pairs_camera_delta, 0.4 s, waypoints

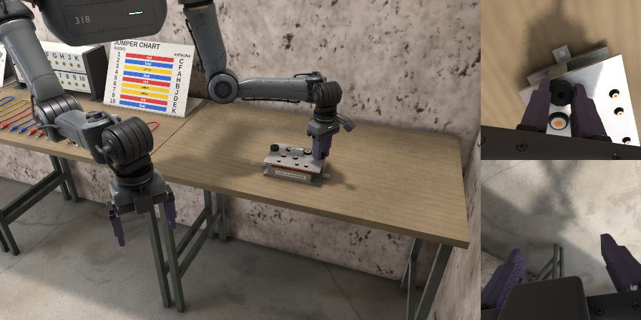R -190 141 812, 3 84 55, -90 26 -35, 94. L 261 -21 1297, 2 84 55, -81 33 -48, 27. Base. Camera 775, -3 -84 -55

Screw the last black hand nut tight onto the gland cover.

R: position x=+0 y=+0 z=+0 | L: position x=+1 y=+0 z=+0 rotation rx=+0.0 ry=+0.8 rz=+0.5 grip=+12 | base forward=+0 left=+0 turn_left=+0.0
